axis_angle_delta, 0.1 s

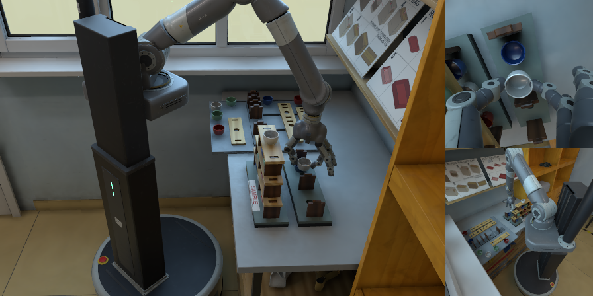R 338 -485 102, -1 0 -100, 48 -88 0, 40, tips 0 -33 176, 30 100 174, 0 30 178, -30 95 176. Base. Camera -738 -1117 1015, 59 57 -58, 70 -71 1

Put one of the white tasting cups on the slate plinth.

position: -0.7 -1.1 -2.8; rotation: -0.19 0.01 0.98 2.5; gripper: 2.6; thumb: 0.0 0.9 -0.2; index: 0.0 0.0 0.0; middle: 0.0 -1.4 -0.3; ring: 0.0 0.0 0.0
base: 0.0 0.0 0.0
